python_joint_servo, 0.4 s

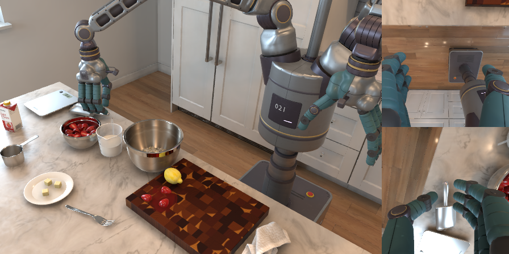R joints 25 55 -21 58 5 62 -61, 708 -659 69, -4 10 -99, 93 38 0, 42, tips 0 -36 231, 37 34 235, 0 34 235, -37 35 234. L joints -5 11 -15 123 -24 46 97, 511 328 269, 0 0 -100, 0 -100 0, 202, tips 0 120 232, 37 -117 234, 0 -117 234, -37 -117 234. Torso joints 233. Camera 1539 522 900, -66 -51 -56, -64 77 5
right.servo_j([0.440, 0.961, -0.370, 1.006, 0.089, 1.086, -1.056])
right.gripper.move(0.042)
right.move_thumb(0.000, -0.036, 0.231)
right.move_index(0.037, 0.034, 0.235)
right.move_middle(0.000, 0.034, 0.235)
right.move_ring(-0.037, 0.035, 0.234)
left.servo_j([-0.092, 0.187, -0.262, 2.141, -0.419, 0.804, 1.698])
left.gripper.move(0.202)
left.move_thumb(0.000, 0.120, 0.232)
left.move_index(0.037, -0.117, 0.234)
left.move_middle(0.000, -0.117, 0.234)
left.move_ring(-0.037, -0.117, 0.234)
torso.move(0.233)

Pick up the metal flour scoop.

right.servo_j([0.450, 0.982, -0.364, 1.007, 0.091, 1.059, -1.059])
right.gripper.move(0.030)
right.move_thumb(0.000, -0.027, 0.230)
right.move_index(0.037, 0.028, 0.233)
right.move_middle(0.000, 0.028, 0.233)
right.move_ring(-0.037, 0.029, 0.233)
